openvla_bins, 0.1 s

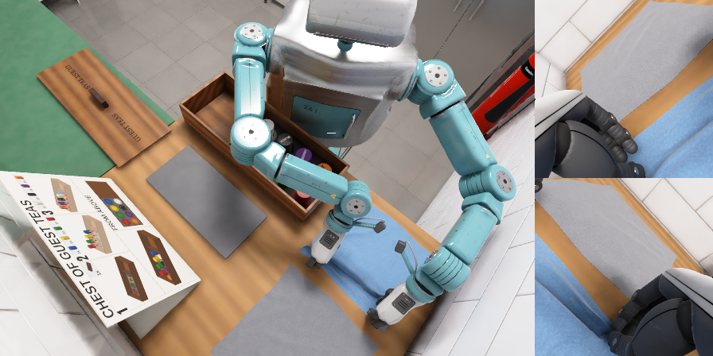R 144 214 825, -3 43 90, -62 70 -36, 0, tips 16 44 120, 21 58 123, 4 60 123. L 281 333 771, -4 44 90, 68 -65 35, 12, tips 15 -34 125, 21 -61 126, 4 -60 126. Base. Camera 844, 3 -43 -90

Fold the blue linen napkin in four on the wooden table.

128 128 128 128 128 128 6 127 123 130 128 131 129 128 129 129 128 128 128 128 128 128 37 127 127 128 128 128 128 128 128 128 128 128 128
